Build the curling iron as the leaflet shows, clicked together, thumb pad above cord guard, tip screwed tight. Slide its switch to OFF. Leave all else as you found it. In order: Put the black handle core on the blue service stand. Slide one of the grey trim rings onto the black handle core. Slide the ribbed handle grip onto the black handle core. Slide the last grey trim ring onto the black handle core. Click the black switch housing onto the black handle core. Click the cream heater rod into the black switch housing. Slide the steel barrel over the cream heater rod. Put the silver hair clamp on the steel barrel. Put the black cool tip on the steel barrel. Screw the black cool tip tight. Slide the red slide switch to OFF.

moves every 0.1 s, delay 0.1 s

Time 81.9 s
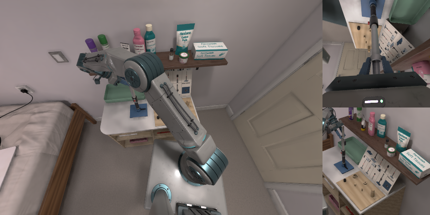C558 R454625379563574522466500594032e490557321

R500517500
R500523500
R500528499
R500530499
R500530500
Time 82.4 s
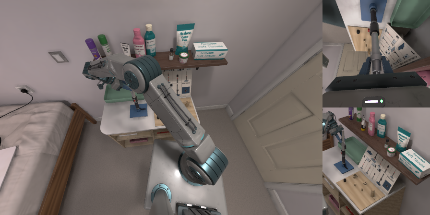C558 R454637379563574522466500594032e488560323

R500531500
R500530500
R500527500
R501523500
R501519500
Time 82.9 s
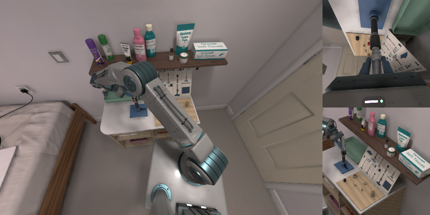C558 R454652379563574522466500594032e485567326

R500514500
R500510500
R500505500
R500502500
hold
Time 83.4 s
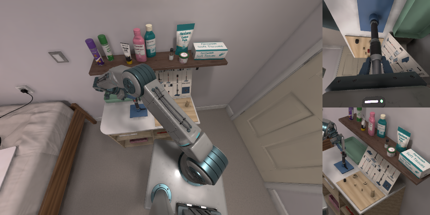C557 R454658379563574523466500594032e483571327

hold
R500500500
hold
hold
hold
R500500500500500500518
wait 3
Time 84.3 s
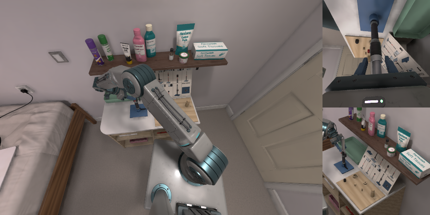C558 R454658379563574523466500594050e483571327

R501493500
R501475500
R501456500
R501441500
R500436500
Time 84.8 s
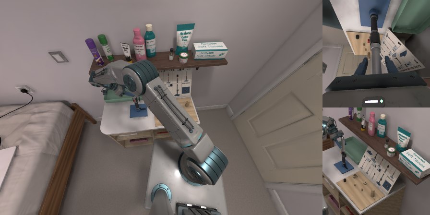C557 R454645379563574523466500594050e485566325

R500438500
R501446499
R502455499
R506467498500500501500
R513482495499500503500
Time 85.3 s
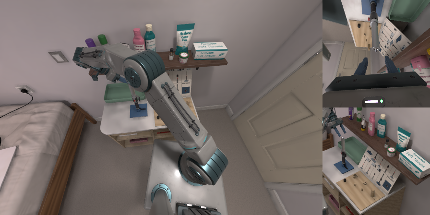C558 R455616379562575523466500594050e490554320

R521499492498500506491
R530518488495499512500
R537532484493498518500
R541541480491499523500
R541546479490499525500
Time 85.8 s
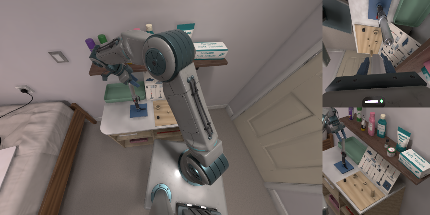C558 R470623372545588517464500593041e507540315

R540547479490498525500
R539548480490498524500
R537550482492499520500
R532555486494499514500
R524560490496499508500
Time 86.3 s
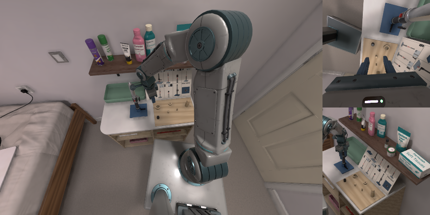C557 R490650362506600503462500593041e530531313

R516564493498500504500
R507564496
R502560498500500501500
R500553500
R500543500
